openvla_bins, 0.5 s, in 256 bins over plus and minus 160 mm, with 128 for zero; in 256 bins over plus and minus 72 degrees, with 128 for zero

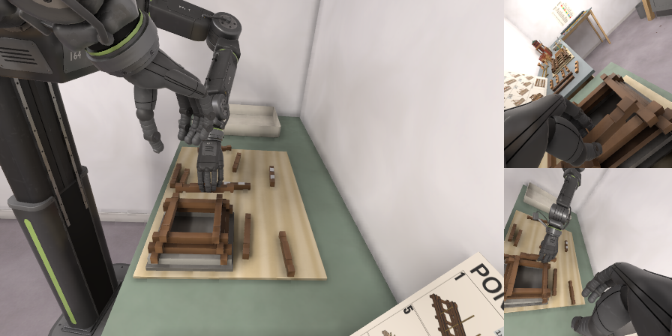R -103 -38 353, -8 85 52, 61 -37 70, 28, tips 12 19 105, 17 60 106, 3 60 105, -11 60 103, -23 62 91. L -123 45 714, -7 85 52, -6 -52 85, 13, tips 13 -26 105, 18 -52 106, 3 -51 105, -10 -50 103, -23 -47 92. Base. Camera 556, 8 -85 -52

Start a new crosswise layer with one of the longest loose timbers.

128 128 128 128 128 128 90 128 128 128 128 128 128 128 128 128 128 128 128 128 128 128 122 134 126 127 131 130 0 128 128 128 128 128 128 128 128 128 128 128 128 128 128 128 128 128 128
